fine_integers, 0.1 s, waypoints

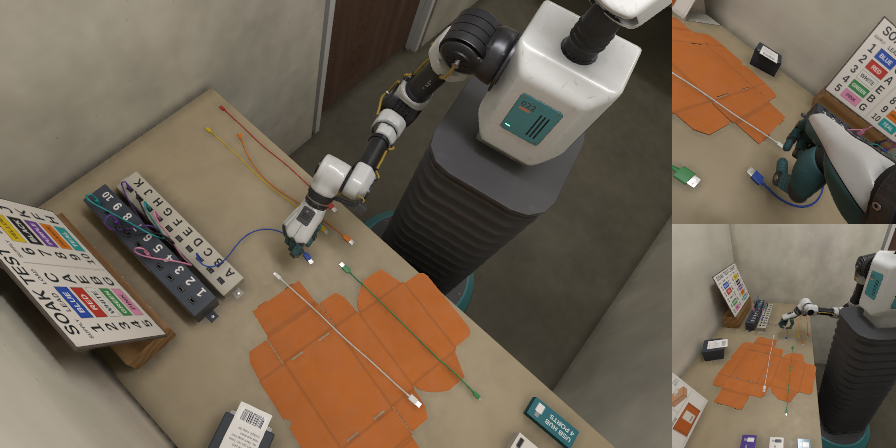R 414 -290 899, 17 9 -98, 98 -10 16, 4, tips 18 33 106, 18 61 108, 6 43 74, -10 40 66, -22 39 60. Base. Camera 797 -92 2041, -39 -13 -91, -53 84 11
41358,-28950,89908,22715,20791,2854,360,1782,3340,10645,1800,6076,10771,630,4324,7422,-967,4026,6587,-2153,3896,5956,0,0,0

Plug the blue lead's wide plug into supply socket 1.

40114,-29869,88707,25123,19709,3143,247,1786,3346,10645,1809,6077,10774,618,4323,7375,-968,4026,6593,-2139,3909,5952,-2,9,0
